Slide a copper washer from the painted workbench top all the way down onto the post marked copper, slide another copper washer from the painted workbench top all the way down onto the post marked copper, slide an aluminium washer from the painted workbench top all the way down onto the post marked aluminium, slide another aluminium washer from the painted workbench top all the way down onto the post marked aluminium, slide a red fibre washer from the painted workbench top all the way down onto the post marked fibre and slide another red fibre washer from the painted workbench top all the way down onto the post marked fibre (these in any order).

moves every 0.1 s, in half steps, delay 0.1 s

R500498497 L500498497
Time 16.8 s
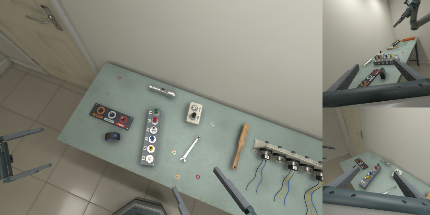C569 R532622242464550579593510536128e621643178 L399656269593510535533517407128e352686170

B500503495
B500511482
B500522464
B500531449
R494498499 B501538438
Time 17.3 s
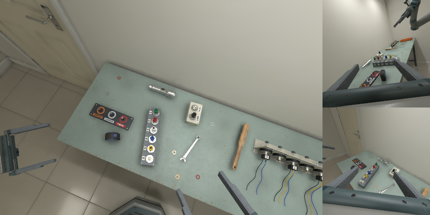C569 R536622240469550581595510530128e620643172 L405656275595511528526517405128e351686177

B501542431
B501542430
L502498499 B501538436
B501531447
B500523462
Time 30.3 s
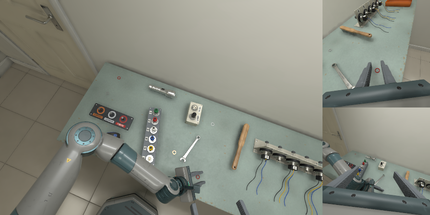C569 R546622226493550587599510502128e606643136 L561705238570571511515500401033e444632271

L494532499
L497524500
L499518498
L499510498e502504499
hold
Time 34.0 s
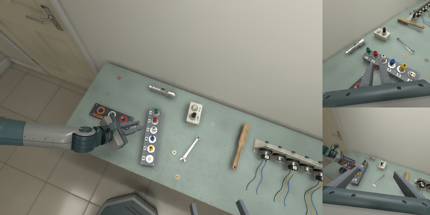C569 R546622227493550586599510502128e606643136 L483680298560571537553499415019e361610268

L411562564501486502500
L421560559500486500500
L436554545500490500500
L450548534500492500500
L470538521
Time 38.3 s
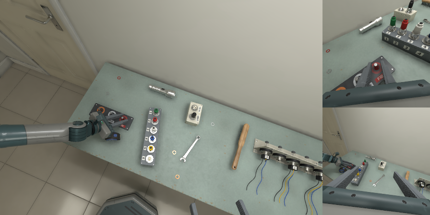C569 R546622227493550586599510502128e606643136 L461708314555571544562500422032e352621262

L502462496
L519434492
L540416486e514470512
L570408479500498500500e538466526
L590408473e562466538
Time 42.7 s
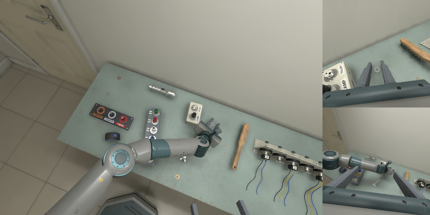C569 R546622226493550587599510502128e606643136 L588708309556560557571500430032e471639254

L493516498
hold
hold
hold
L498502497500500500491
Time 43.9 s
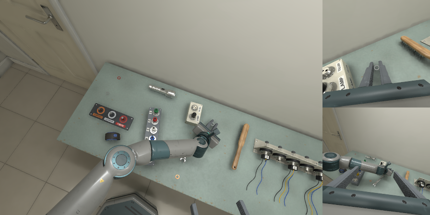C569 R546622226493550587599510502128e606643136 L588711309556560557571500430019e471642253

L465442481
L444428467e437452556
L418420460
L401420458500502500500
L386426464
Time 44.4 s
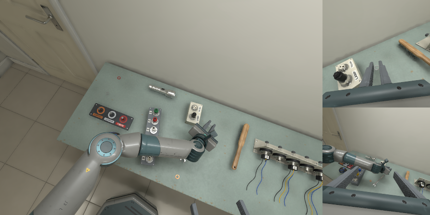C569 R546622226493550587599510502128e606643136 L578698303556559558571500430019e461634263

L378434476
L367446489498502501500e377458550
L365452499e374460543
L362458506e367466535
L362464508498502501500e366472526
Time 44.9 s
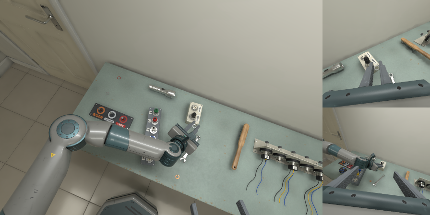C569 R546622226493550587599510502128e606643136 L552686300557560557570500429019e435625275

L360466512e362472518
L359470514500502500500e359470511
L360472515500502500500
L360474515500504500500
L359478514e351478484
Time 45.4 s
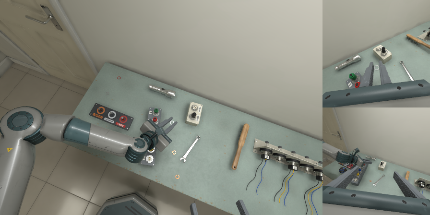C569 R546622227493550586599510502128e606643136 L523679302558560556569500428019e405619279

L359482511498506501500e351480474
L361496510500508500500e353484465
L364512507500512500500e356490455
L366530513500512500500
L369538524498510501500
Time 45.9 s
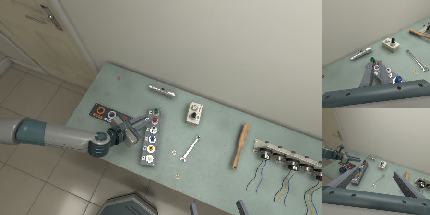C569 R546622227493550586599510502128e606643136 L493678305561560552565500424019e373616273

L371542532498508501500
L373542538500506500500
L374544540e410496443
L375544541500504500500
L385542541
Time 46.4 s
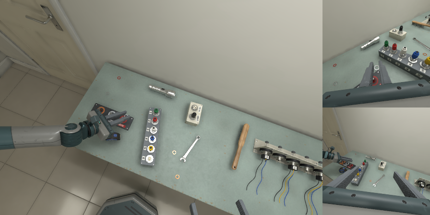C569 R546622227493550586599510502128e606643136 L466688313563560549561500421019e348617260

L395540538
L414540529500502500500
L433536522
L459532512
L481526505
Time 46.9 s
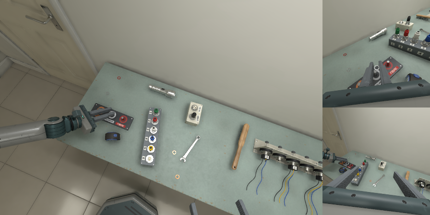C569 R545622227493550586599510502128e606643136 L446697320564560548560500420019e337616251

L494518499
hold
hold
hold
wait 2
L503496498
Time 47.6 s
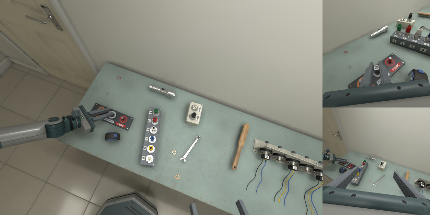C569 R546622227493550586599510502128e606643136 L444700320564560548560500420019e337617251

L506496498
hold
hold
hold
L500500497e499508498
L499504498e499510498
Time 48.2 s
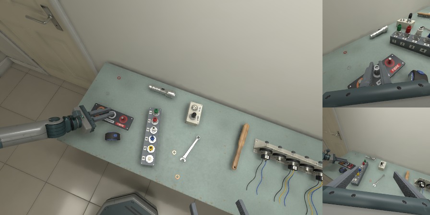C569 R546622227493550586599510502128e606643136 L445700320564560548560500420019e337617251

L498506497e503514500
L499506498e504512502
L500508497e504512502
L500510497e504514502
L500518497e504516502
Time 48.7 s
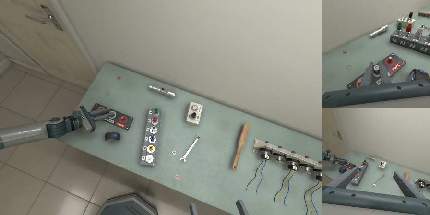C569 R546622227493550586599510502128e606643136 L445702320564560548560500420019e337620251

L500522497e508522504
L500526497e508522504
L500526497e507522502
L500520497e507520502
L500514497500500500513e503514500
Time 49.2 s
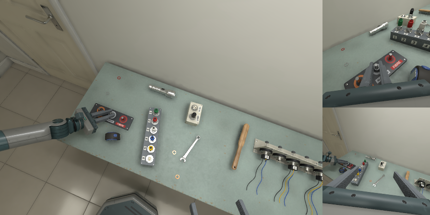C569 R546622227493550586599510502128e606643136 L445707320564560548560500420019e338623251

Le504510502
hold
hold
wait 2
L500482497
L500462497
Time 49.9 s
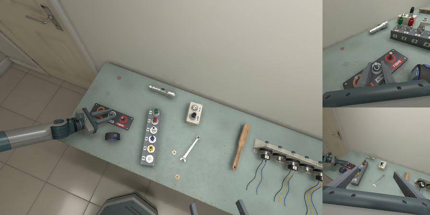C569 R546622227493550586599510502128e606643136 L445708321564560548560500420032e338625251

L504428495
L508410484501502502500
L522402460500504503500
L540408434500508503500
L556426409498510504500
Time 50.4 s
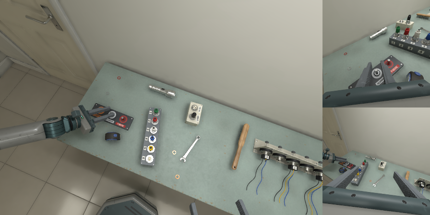C569 R546622227493550586599510502128e606643136 L446695319564560547559500419032e335619249

L565444394498512504500
L571460386496514505500
L574470384496514505500
L580476385496514505500
L584482387496514505500
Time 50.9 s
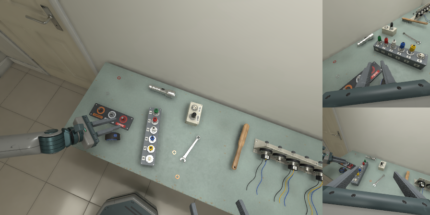C569 R546622227493550586599510502128e606643136 L459683298566563541552501415032e335618250

L589488390496514505500
L592492393498514507500e582528560
L597496397498514507500e597528566
L601498401499514506500e611526568
L604502406496514505500
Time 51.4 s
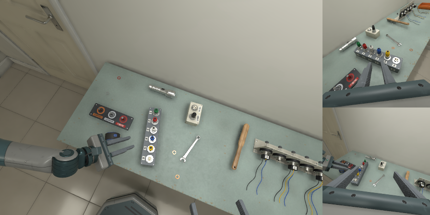C569 R546622227493550586599510502128e606643136 L478681275566567533544501410032e350623260

L606506412496514505500
L610516420496514505500
L611528424498514504500e646542541
L610544430498514504500e643544531
L608554434498512504500e640546520
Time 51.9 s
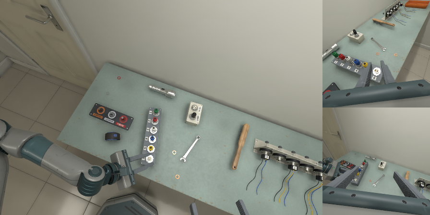C569 R546622227493550586599510502128e606643136 L501683257567570525534501406032e378631272

L606562441498512504500
L604566445498512504500
L596566451498510504500e612552491
L586562454498510504500e601542487
L570554463500508503500e581534487
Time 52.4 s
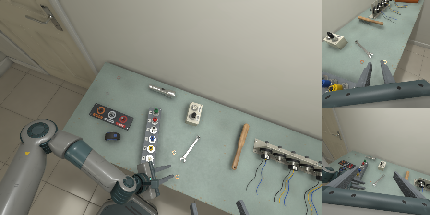C569 R546622227493550586599510502128e606643136 L524697244566573518526500403032e406642274

L554546471500506503500
L534538481
L517528489
L505516496
hold
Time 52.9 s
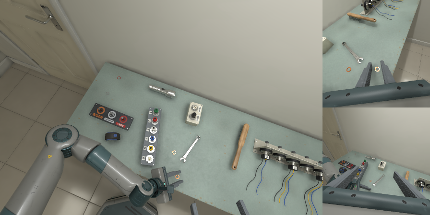C569 R546622227493550586599510502128e606643136 L535707239565575515522500402032e419648272

hold
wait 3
L496500498
L494500499
hold
hold
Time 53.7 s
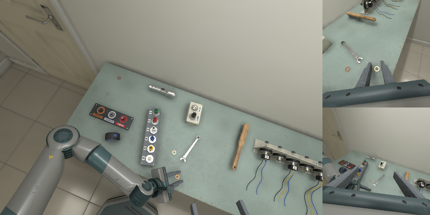C569 R546622227493550586599510502128e606643136 L535708239565574515522500402032e419649271

hold
L499506498
L496514498500500500494
L496518498
L497516500
hold
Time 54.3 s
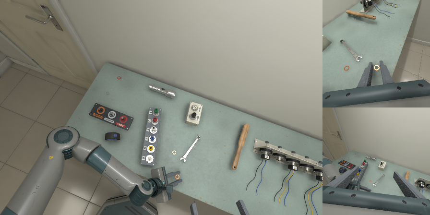C569 R546622227493550586599510502128e606643136 L535711239565574515522500402026e418650271

L499504498
hold
L499502498500500500491
hold
hold
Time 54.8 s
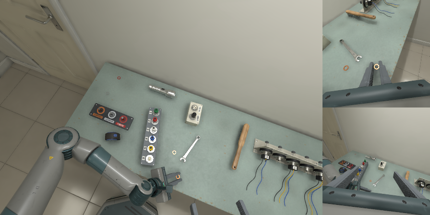C569 R546622226493550586599510502128e606643136 L535711239565574515522500402019e418651271

hold
hold
hold
L492486503
L483468508500496500500e490474510
L461448518500492500500
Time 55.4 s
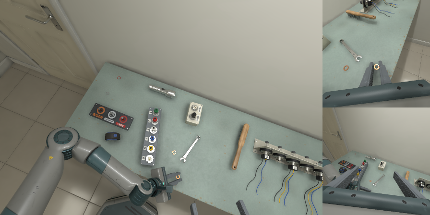C569 R546622226493550586599510502128e606643136 L535711239565574515522500402019e417651271

L435436528500486500500
L412430540500482500500
L399426546500480500500e410450514
L391424552500478500500e400444512
L389426553500476500500e397442507
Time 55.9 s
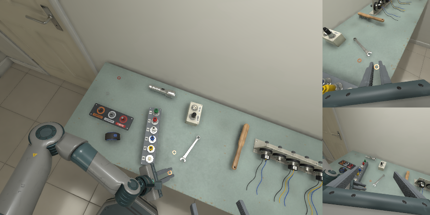C569 R546622227493550587599510502128e606643136 L521698245564574521531500405019e405643274

L386432556500474500500e395446498
L384438560501474502500e385446493
L382448564501474502500e381450484
L380458571501474502500e379454472
L381474575500472500500e375462463
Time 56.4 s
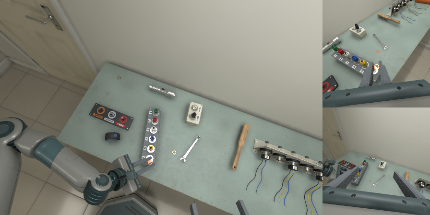C569 R546622227493550587599510502128e606643136 L497684258559574532548500412019e381631273

L381484582500470500500e374464456
L384494585500470500500
L386498588500470500500
L390500593500472500500
L392502599500470500500
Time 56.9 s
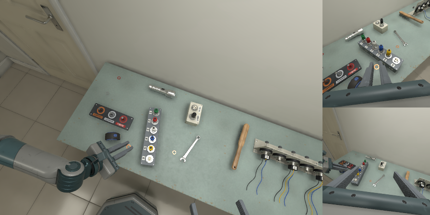C569 R546622227493550586599510502128e606643136 L472681275551574544565500424019e355624264

L396508601501472502500
L400518603501470502500
L407526605501472502500e457486468
L411532607500472500500e468488475
L414536608500472500500e479492483
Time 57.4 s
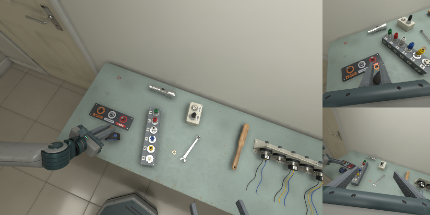C569 R546622227493550586599510502128e606643136 L450684297541574553580500439019e339620253

L415540606501472502500e487498490
L422542599501474502500
L430540590501478502500
L442538573503482500500
L456536554503486500500
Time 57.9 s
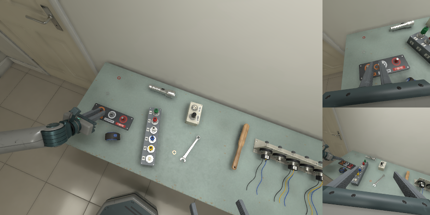C569 R546622227493550586599510502128e606643136 L433693319530575560590500456019e336619250

L473534531
L487528515500494500500
L497516502500498500500
hold
hold
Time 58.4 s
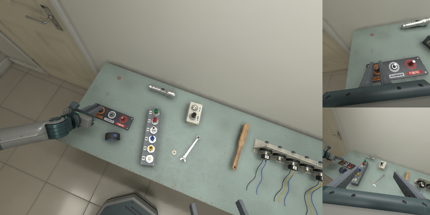C569 R546622227493550586599510502128e606643136 L427700327526574562592500462019e337621251

hold
L500498497
hold
L503498498
hold
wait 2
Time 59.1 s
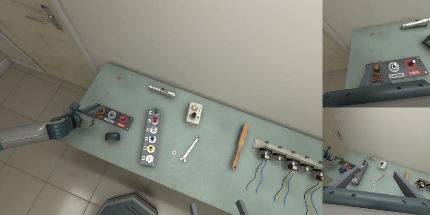C569 R546622227493550586599510502128e606643136 L427700327526574562592500462019e337622251

L502500496
L502502496
L502504496
L500506497
L499508498
L499512498
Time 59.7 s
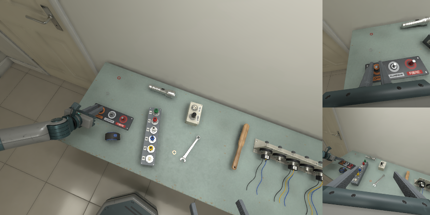C569 R546622227493550586599510502128e606643136 L428701327526574562592500462019e338622251

L500518497
L500522497
L500524497
L500524497
L502520499
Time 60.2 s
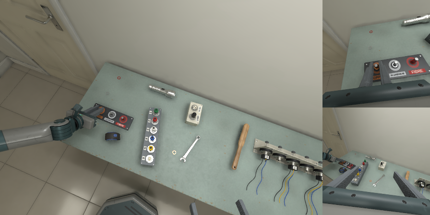C569 R546622227493550586599510502128e606643136 L427706327525574562592500462019e339624252

L502514499500500500513
hold
hold
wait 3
L500482497
L501464502
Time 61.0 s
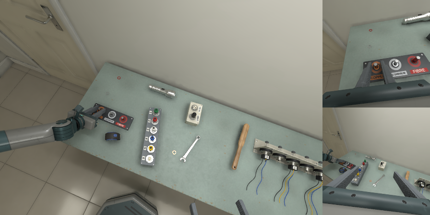C569 R546622227493550586599510502128e606643136 L428709327526574562592500462032e339625252

L510446525500498500500
L519446551500494500500e527490525
L532464587502490499500e558504546
L542486612503486500500e580518557
L545504627503486500500e598524563
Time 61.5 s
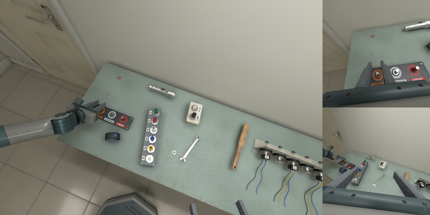C569 R545622227493550586599510502128e606643136 L430701335524574563593500464032e342623255

L548510630503484500500
L546508631504484499500
L547508628504484499500
L543508621504486499500
L539508609504488499500
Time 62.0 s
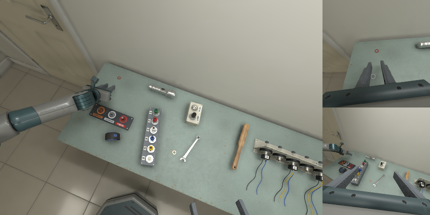C569 R546622227493550586599510502128e606643136 L440703363517573566597500475032e364629267

L533510591504488499500
L525512572504490499500e596518526
L516518546
L507520522
hold
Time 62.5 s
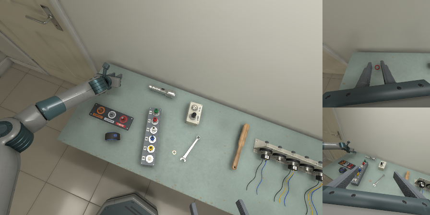C569 R546622227493550586599510502128e606643136 L447706382513572568598499482032e384633274

L499508498
hold
hold
hold
L500504497
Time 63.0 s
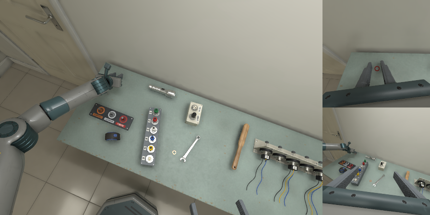C569 R546622227493550586599510502128e606643136 L447708383512572568598500482032e386634274

L500512497500500500494
L500516497
L500514497
L500508497
hold
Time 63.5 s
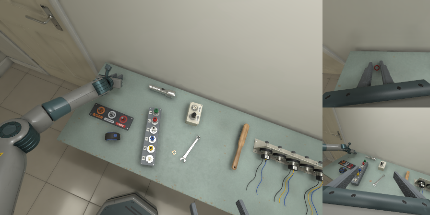C569 R546622227493550586599510502128e606643136 L447711383512572568598500483026e387635274

L500502497
L500502497500500500491
hold
hold
hold
hold
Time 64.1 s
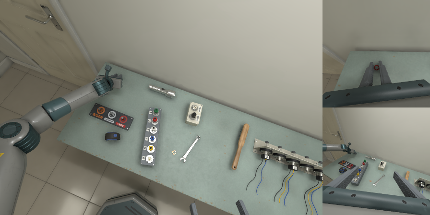C569 R546622227493550586599510502128e606643136 L447711383512572569598500483019e387636274

hold
L501486492
L504472482
L510462454
L512462425
L517468395500502500500
L521472380
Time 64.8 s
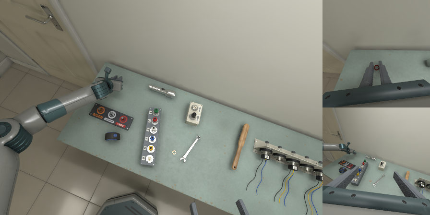C569 R546622227493550586599510502128e606643136 L449706375512572569598500483019e381633273

L525476372e452488487
L525476369
L525476369498502501500
L523476370
L523478370
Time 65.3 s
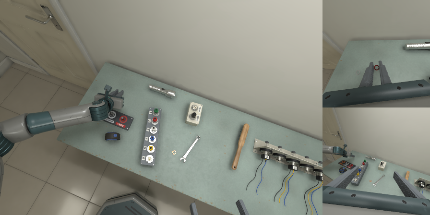C569 R546622227493550586599510502128e606643136 L454701348513572569598500481019e370631269

L523478370
L524478378500502500500e496500498
L521482387
L516492407
L514504426
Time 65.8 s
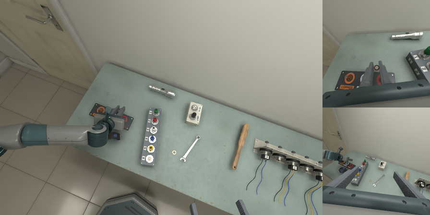C569 R546622227493550586599510502128e606643136 L458697323514571569598500480019e366631268

L507514454
L504520476
L501514492
hold
hold
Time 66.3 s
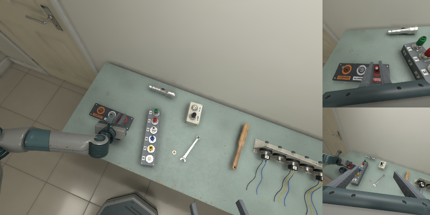C569 R546622227493550586599510502128e606643136 L460700315514572568598500480019e367634268

hold
L500502497
L500504497
L500506497
L500506497
L499508498
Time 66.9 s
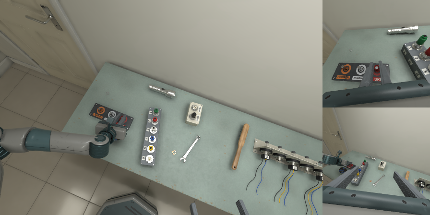C569 R546622227493550586599510502128e606643136 L460701315514572568598500480019e367634268

L499512498
L499518498
L500524497
L499524498
L499522498e506508501
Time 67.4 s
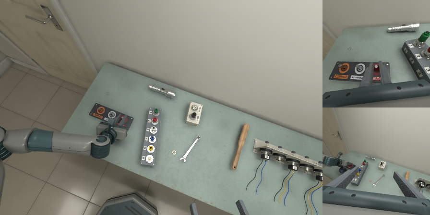C569 R546622227493550586599510502128e606643136 L460705315514572568598500480019e368636267

L499516498e504502502
L502510499500500500513
L502504499
hold
hold
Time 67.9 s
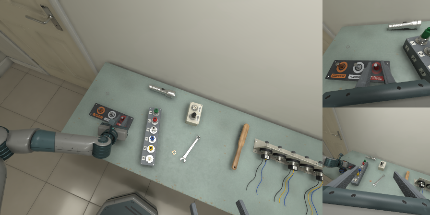C569 R546622227493550586599510502128e606643136 L460708315514572568598500480032e369637268

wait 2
L499480498
L502458496
L514428489500502500500
L530412477500504500500
L553398467500506500500e536464523
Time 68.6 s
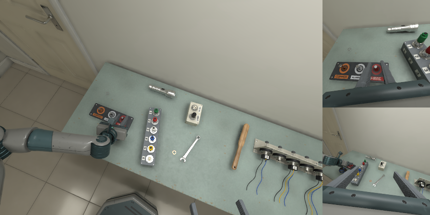C569 R546622227493550586599510502128e606643136 L461701314514572568598500480032e368635268

L568396454500508500500
L583396448498508501500
L590404440498510501500
L599418435498510501500e600478531
L607436429498512501500e611482528
